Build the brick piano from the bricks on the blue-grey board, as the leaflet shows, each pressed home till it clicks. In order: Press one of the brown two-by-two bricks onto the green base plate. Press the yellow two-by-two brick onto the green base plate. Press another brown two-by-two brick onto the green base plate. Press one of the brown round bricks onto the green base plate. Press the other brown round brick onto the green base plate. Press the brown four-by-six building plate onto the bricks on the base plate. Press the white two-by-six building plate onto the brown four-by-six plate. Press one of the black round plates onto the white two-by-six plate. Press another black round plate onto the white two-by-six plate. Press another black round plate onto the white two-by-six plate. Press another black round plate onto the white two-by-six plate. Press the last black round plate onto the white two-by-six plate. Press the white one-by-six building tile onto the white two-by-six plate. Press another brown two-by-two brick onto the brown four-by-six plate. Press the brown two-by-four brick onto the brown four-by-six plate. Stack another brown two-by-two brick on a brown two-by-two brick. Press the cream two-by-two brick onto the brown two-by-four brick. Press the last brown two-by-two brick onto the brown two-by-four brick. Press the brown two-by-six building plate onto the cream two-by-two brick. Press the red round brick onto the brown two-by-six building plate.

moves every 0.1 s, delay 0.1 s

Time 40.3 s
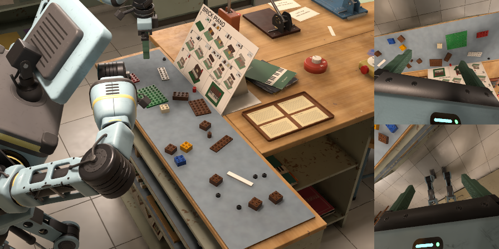C539 R449738520500600500508500400110e456695445 L462726627500600500491500600110e390681653

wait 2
L499500501
L498500503500499500500
L496500505499498499500
L495500507498497499500e491501503
L494500509498497499500e490501503
L493500510498496499500e489503505
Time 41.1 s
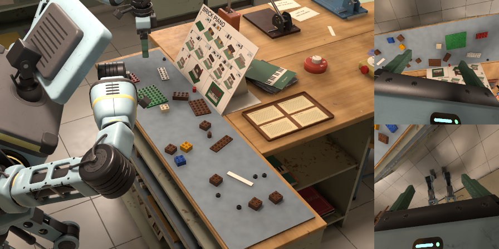C539 R449738520500600500508500400110e456695445 L461726629501600498488502599110e387682655

L491502512498495499500e487505506
L490502513497495499500e485505506
L489503513496495499500e485507507
L489504512496494499500e484509508
L488506512495494499500e483511508
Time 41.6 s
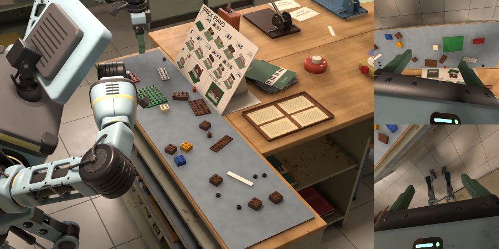C539 R449738520500600500508500400110e456695445 L456727635503600493480507598110e380684658

L487507512495494499500e482513509
L487508511494494499500e482514509
L487510509493495499500e482516509
L488513506492496499500e483519509
L489514504491496499500e485521509
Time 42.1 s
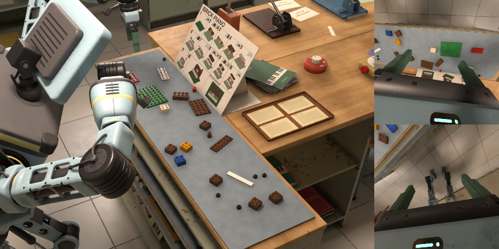C539 R449738520500600500508500400110e456695445 L449731641507598483470518594110e370692663

L491515501491496499500e487523509
L492515498491497499500e490525509
L494516494490498500500e492525508
L496517491490500500500e496527508
L498517488490501499500e499528507
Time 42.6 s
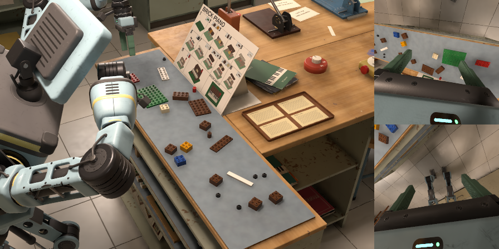C539 R449738520500600500508500400110e456695445 L444740641510593466465535587110e364705668

L500517485491503499500e502527506
L502517482492505499500e506530506
L505516481492506499500e512529505
L507515479494508499500e516526504
L509514477495509498500
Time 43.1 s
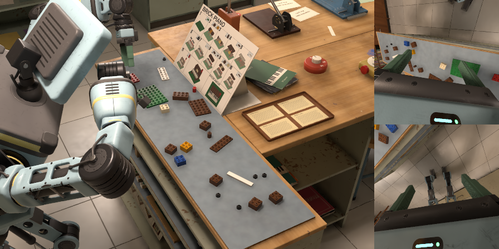C539 R449738520500600500508500400110e456695445 L445750631508586449472551581110e368724672

Re500501500 L511512476497511497500e523522501
L511511474499512497500e527521500
L513509472500514496500e530516499
L513508472501514496500e530512497
L512505473503514496500e533505495
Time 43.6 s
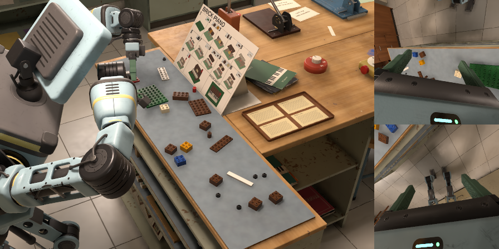C539 R450738520500600500508500400110e456696445 L451756617501583445494555583110e383734671

L511504472504515496500e532502494
L510502473505514496500e531499493
L509502474506514496500e532495491
L508501476507514496500e531492490
L507499478508513495500e526489491
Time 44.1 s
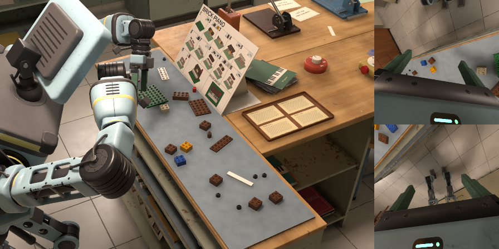C539 R449738520500600500508500400110e456696445 L456757604494588452519548586110e397733668

L507498480508512495500e525487490
L506498482508511496500e522484490
L506497484509511496500e523482488
L505497487510510496500e519480489
Re500500500 L504498490510509496500e516482489
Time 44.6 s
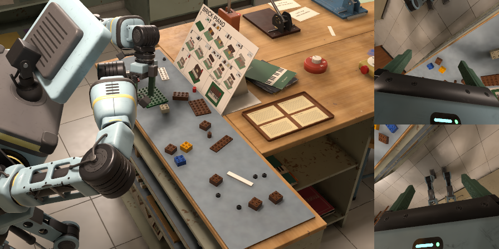C539 R449738520500600500508500400110e456696445 L460757592492595471544530585110e413723660

L504497491509508496500e513482490
L503498493509507496500e512482489
L503496494508507496500e510483490
L503497496507506497500e508485491
L503497498507505498500e506484492
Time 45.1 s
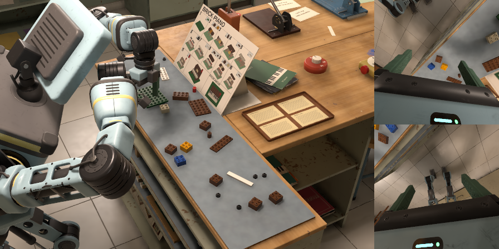C539 R449737520500600500508500400110e456695445 L462755588496599488558512581110e419714655

L502497498506504498500
L502497498505503498500
L502498499504502498500e503492495
L502498500504502498500
hold
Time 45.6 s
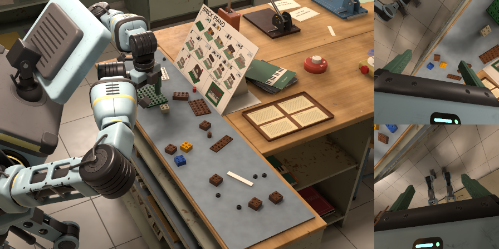C539 R450738520500600500508500400110e456696445 L463754588500600498563501578110e421709652

hold
hold
L504506498500499500460
L510514495500499500460e508500493
L516523492500498500460e513504490
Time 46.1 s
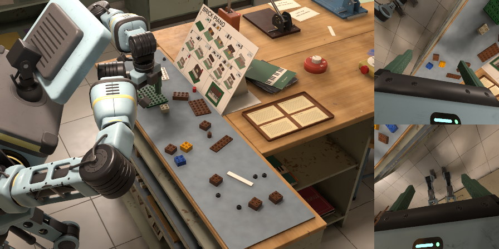C539 R449737520500600500508500400110e456696445 L465755587500600500563500578093e423709650

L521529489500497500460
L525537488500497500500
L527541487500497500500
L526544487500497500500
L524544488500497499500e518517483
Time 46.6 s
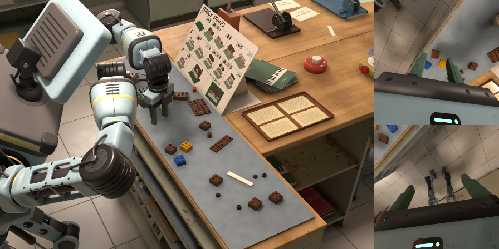C539 R449738520500600500508500400110e456695445 L477774581499600500559500581046e434717642

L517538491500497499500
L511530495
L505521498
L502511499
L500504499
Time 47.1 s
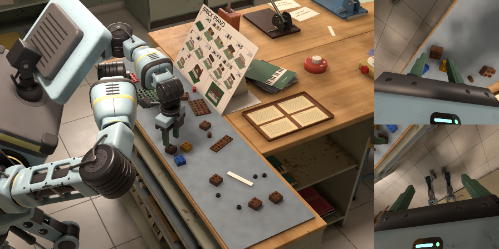C539 R450738520500600500508500400110e456696445 L484791577500600500556500583046e438724638

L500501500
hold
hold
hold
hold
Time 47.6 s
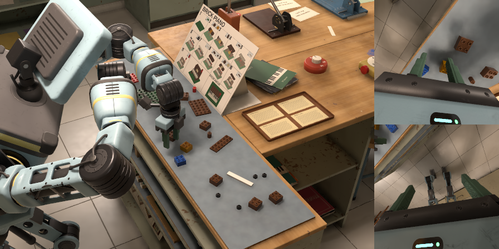C539 R449738520500600500508500400110e456696445 L484791577500600500556500583046e438724638

hold
L500497506
L500495515500502500500
L500495527500503500500
L500498536500504500500e482499521
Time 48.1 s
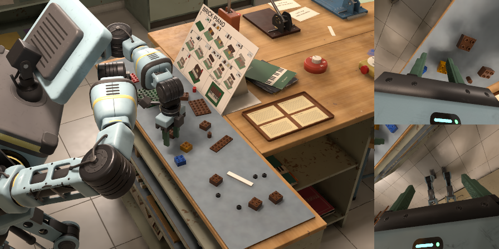C539 R450738520500600500508500400110e456696445 L484790580500600500557500582046e437724640

L500504540500505500500e481501521
Re499497500 L500510536500504500500e483504518
L500516522500502500500e490507510
L500522509e497509503
L500519502
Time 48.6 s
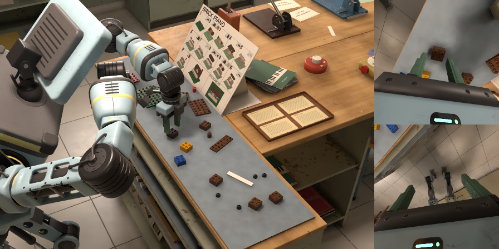C539 R449737521500600500508500400110e455695445 L484794598500600500563500578046e428725649

L501509500
hold
hold
hold
L500500500500500500460
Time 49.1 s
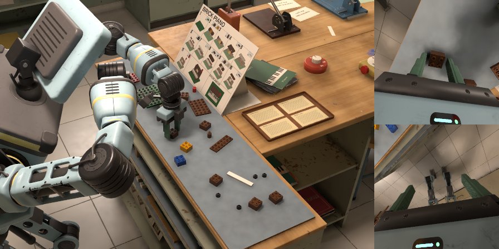C539 R449738520500600500508500400110e456695445 L484799598500600500563500578046e428727649

L500500500500500500460
L500500500500500500463
hold
L500496501
L499489502500501500500
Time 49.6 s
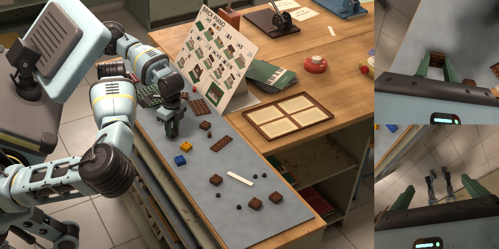C539 R450738520500600500508500400110e456695445 L484798599500600500563500578030e428727649

L495482510500502500500
L489479523500503500500
L483480535500505500500
L479485542500507500500
L477491546500507501500e462497524
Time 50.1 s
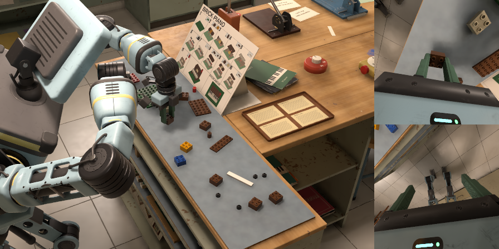C539 R449738520500600500508500400110e456695444 L478789610500600500568500574030e420725656

L477495547500507500500e459499522
L477497547500508499500e457504520
L477498548500508498500e455506518
L476500549499507497500e454507515
L476501548499507497500
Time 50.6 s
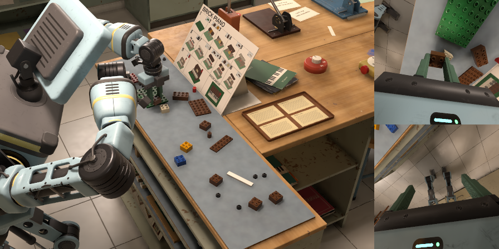C539 R449738520500600500508500400110e456695445 L465787639504600499578498562030e391726669

L476503548500507497500
L477506547501507497500
L480510541500507497500
L484514532500505497500
L490514521500503497500
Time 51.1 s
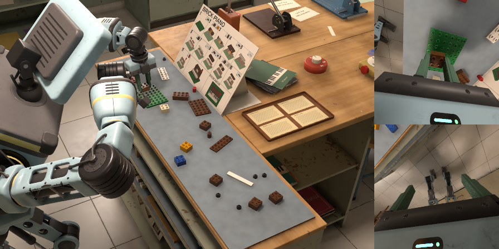C539 R449738520500600500508500400110e456695445 L453791662509600497585493552030e372731672

L495512509
L498507502500500499500
L500503500500500499500
hold
hold
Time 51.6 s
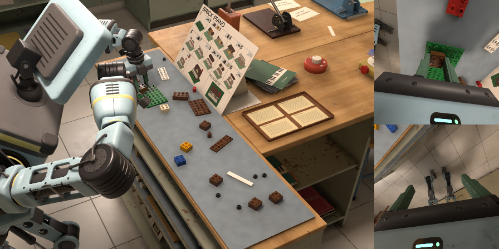C539 R449738520500600500508500400110e456695445 L452795665512599497586491551030e369731672

hold
L501501500500501500500
L501502500500502500500
L501502499
L500502500
L501502500
hold
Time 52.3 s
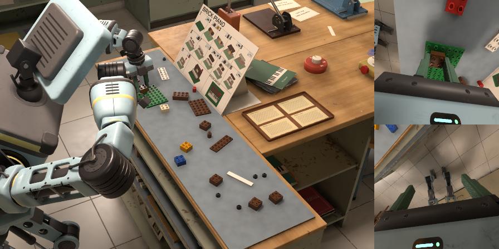C539 R449738520500600500508500400110e456695445 L452795664512599497587491549030e369731672

L502501499
L502502499500500501500
L502502500502500506500
L501503500503500511500
L501504500502500509500
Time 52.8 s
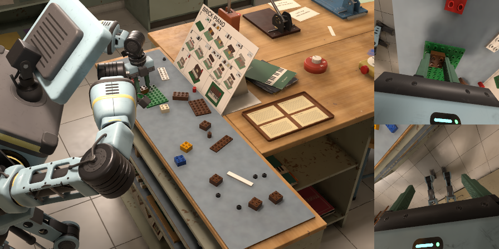C539 R449737520500600500508500400110e456695445 L453796664506600499587496549030e375731672

L500506500
L499508500
L499510500
L499511500
L499512500
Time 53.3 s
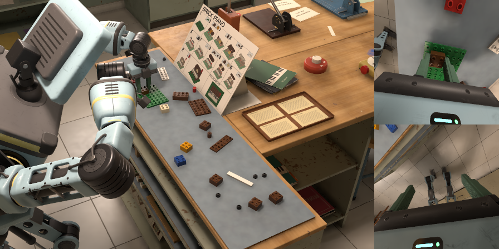C539 R449737520500600500508500400110e456695445 L453797664500600500587500549030e378731672

L501501501500500500500
L500501501
hold
hold
hold
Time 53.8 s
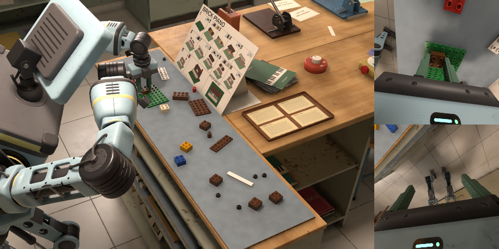C539 R450738520500600500508500400110e456695445 L453797664500600500587500549030e378731672

hold
L499501500500500500515
hold
hold
hold
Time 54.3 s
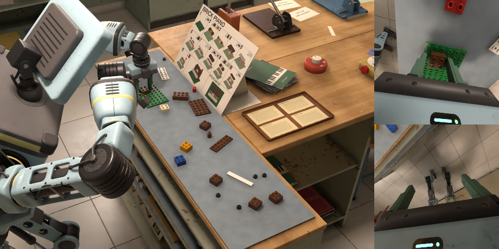C539 R449738520500600500508500400110e456695445 L453798664500600500587500549045e377731672

hold
L500495500
L500487500
L504481492
L509478481499498500500
L516481469500496500500
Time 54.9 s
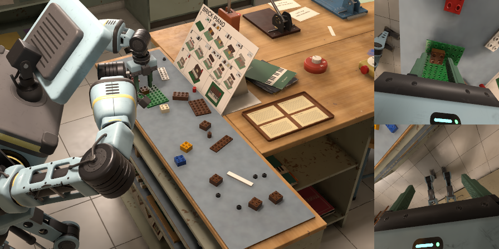C539 R449738520500600500508500400110e456695445 L454791662500600500587500550045e379730672

L522488460500495501500
L525495454500495501500
L525499453500495500500e538492492
L525499453500495500500e538493489
L525499452500495500500e540496486
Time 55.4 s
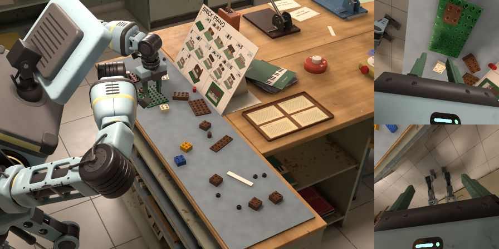C539 R450738520500600500508500400110e456695445 L465787641500600500582500557045e393727669

L525501452500495500500e540497484
L526500452499494499500e541495480
L525500453499494500500
L525499453500495500500
L525501453500495500500
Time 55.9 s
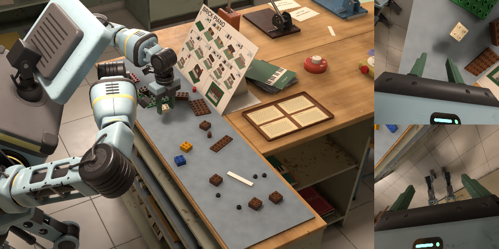C539 R449737520500600500508500400110e456695445 L480787613499600500575501566045e420725656

L525500453500495499500
L525502453500495499500e535497466
L525504453500495499500e533499464
L522508458500495500500e528503466
L516513470500496500500e520507474
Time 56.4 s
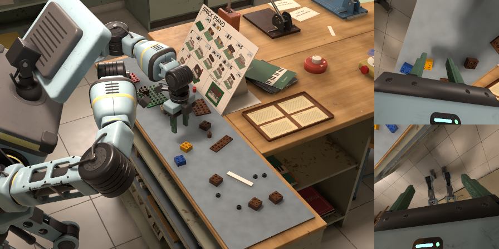C539 R449738520500600500508500400110e456695445 L494788587500600500568500573045e439726637

L510511482e511505484
L504510492e505504492
L502505498
L500504500
hold
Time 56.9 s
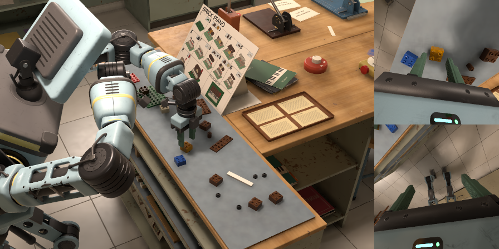C539 R449738520500600500508500400110e456695445 L497793580500600500566500575045e442727632

hold
L500500500
L499504499500499500500
L498509499
L499512500
L500511500
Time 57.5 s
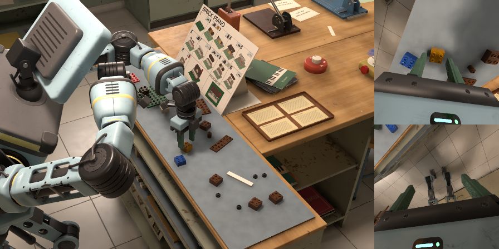C539 R449738520500600500508500400110e456695445 L497796580500600500566500575045e442729632

L500508500
L500505500
hold
hold
L500500500
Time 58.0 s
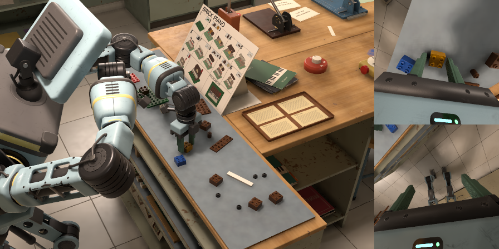C539 R449738520500600500508500400110e456695445 L497799580500600500566500575045e442730632

hold
L500500500499500500460
L500500500499500500460
L500500500500500500460
L500500500500500500490
L500499500500500500490
L500492500500500500490
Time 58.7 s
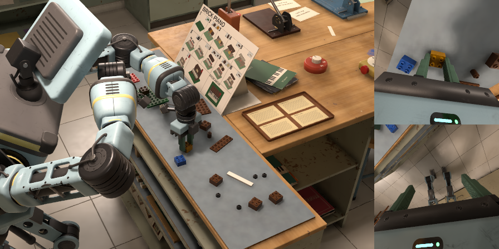C539 R449738520500600500508500400110e456695445 L497799580500600499566501575030e442730633

L500484500
L500477500
L500474500
L500479499
L500488500
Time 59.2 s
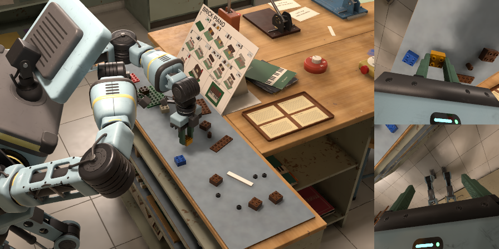C539 R449738520500600500508500400110e456695445 L497788580500600499566500575030e442726633

L500495500
hold
hold
B501501502
B504505509
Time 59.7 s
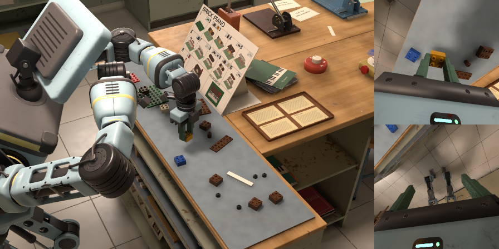C539 R449738520500600500508500400110e456695445 L497786580500600499566500575030e442725633

B509511518
B514517527
B518522535
B521527543
B524531549
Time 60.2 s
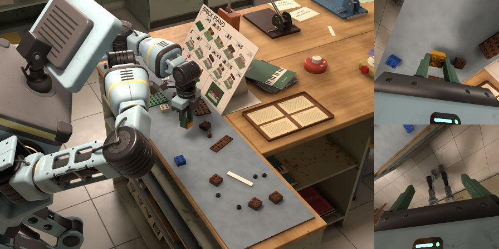C539 R456738541500600500519500402110e471695467 L497786606500600500557500582030e436725653

B526533553
B527535557
B527537558
B528538559
B528536557
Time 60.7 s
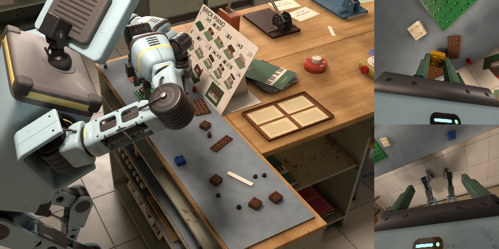C539 R462738584500600500540500408110e492695514 L488787655500600499538500593030e418725688

B527534556
B524532551
B521528545
B518524538
B515519531
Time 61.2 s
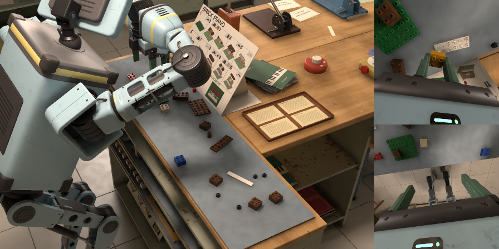C539 R460738618500600500555500417110e502695551 L473787693500600499521501598030e401725711

B511513522
B507507513
hold
hold
hold
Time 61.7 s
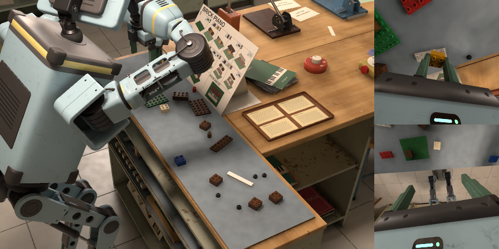C539 R458738629500600500560500420110e504695568 L467787704500600499515501599030e391725720

hold
hold
R506502495500498500460 L499499496500503500500
R513504487500495500460 L498497489500506500500
R521507479500491500460 L497497482501509500500
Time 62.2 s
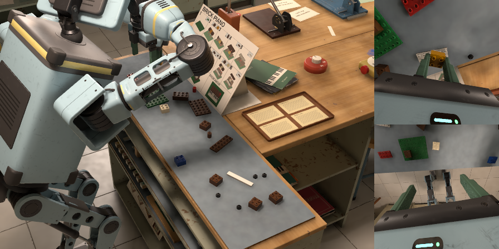C539 R461738626500600500563500422090e506696564 L467786702500600500520500598030e392725720

R528510472500488500460 L495498476500513501500
R533512467500486500470 L494499472500515501500
R537513464500485500500 L494500470500516500500
R538513463500484500500e508522449 L494500469500517500500
R538514462499484499500e503519449 L494500469501517500500
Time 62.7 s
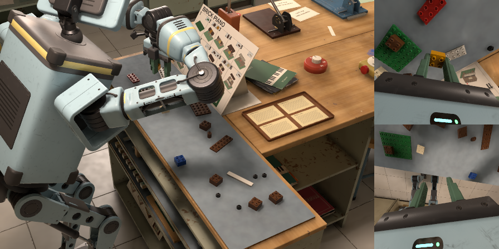C539 R477744610499600501579501439046e512706547 L464785688500600500544500590030e393725719

R537514462499484499500 L493500469502517500500
R537513463499484500500 L493500469503517500500
R538513463500484500500 L494500469503517500500e512494493
R539513462500484500500 L494501468503517500500
R538513462499484499500 L493501468503517500500
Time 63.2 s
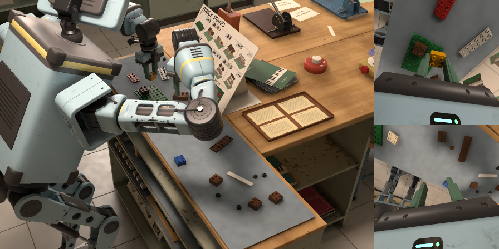C539 R500752587499600500595501468046e509720514 L460786669501600505572495569030e400723715

R538513463499484499500e484511461 L493503469503517500500
R537514463500484500500e482508465 L495506474503514501500
R538514462500484500500 L496508479503511501500
R538513463500484499500 L497508487502506500500
R538513463500484499500 L499506495502502499500
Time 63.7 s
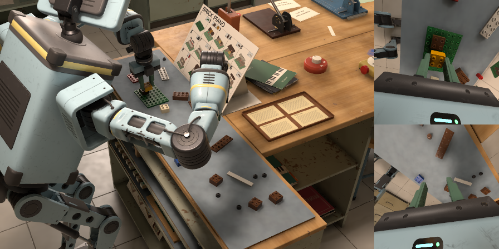C539 R519759569500600500600501495046e502724498 L457788657503599510586493550030e406723711

R538514463499484499500 L500504499
R538514462499484500500
R538514463500484500500
R538514464500484499500
R537515464500484499500
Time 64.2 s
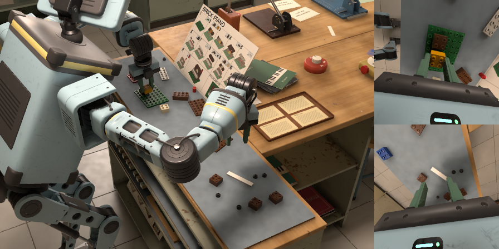C539 R542768546499600500596501528046e494728488 L457790656503599512587491549030e408723710

R537517463500484499500
R537520465500484499500 L500500500
R536522466499485499500
R535526468499486500500
R532529471500487500500e508501508
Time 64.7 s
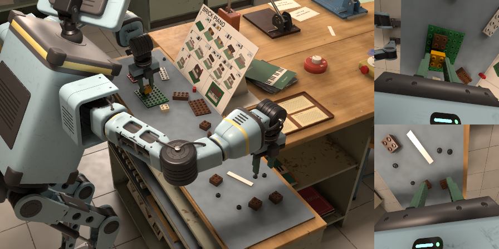C539 R559777528500600500586500552046e494730488 L457790656503599512587491549030e408723710

R524529478500490499500
R515526487500493498500
R507520495
R503511500
R501505502
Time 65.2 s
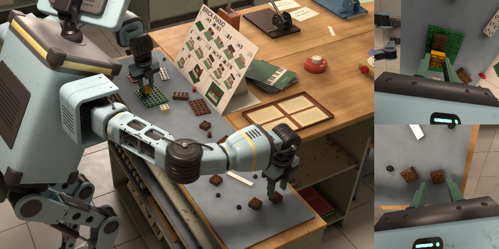C539 R569791519500600500578500563046e497731491 L457790656503599512587491549030e408723710

R500502502500500500500
R500500501
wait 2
L500501500
L500503500500499500500
L500504500
